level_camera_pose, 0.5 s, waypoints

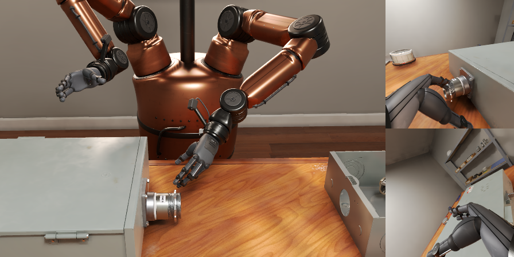R -264 343 943, 34 -5 -94, -93 11 -35, 81, tips 13 -10 103, 18 89 104, 3 90 105, -11 90 102. L -34 536 867, -71 71 -3, -4 0 100, 81, tips 13 10 103, 20 -89 104, 6 -82 106, -8 -34 55. Camera 634, 0 44 90, 100 0 0
R434586486534495406407511465081t500500500i500500500m500500500r500500500 L491634467429571497496500600081t500500500i500500500m500500500r500500500

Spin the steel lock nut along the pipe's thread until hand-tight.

R435586486535495406407511465081 L490641453429571498496499600081t500501500i500499500m499493499
